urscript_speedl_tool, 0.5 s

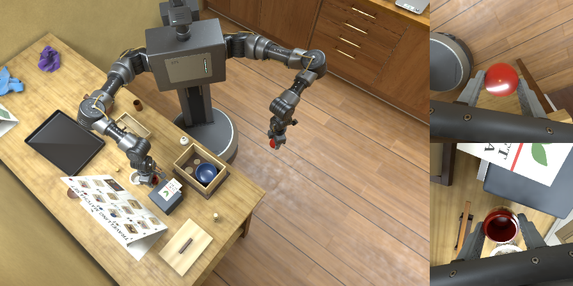R -369 1393 540, 0 100 0, -15 0 -99, 53. L 234 1390 727, 0 100 0, 19 0 -98, 53. Base. Camera 1453, -4 88 47, 100 5 0

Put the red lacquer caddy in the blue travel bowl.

speedl(in_tool([0.047, -0.158, -0.157, 0.00, -0.01, 0.31]), a=5) # right
rq_move(140) # right
speedl(in_tool([0.000, 0.000, 0.000, 0.00, 0.00, 0.00]), a=5) # left
rq_move(141) # left
set_base([0.000, 0.000, 0.000])
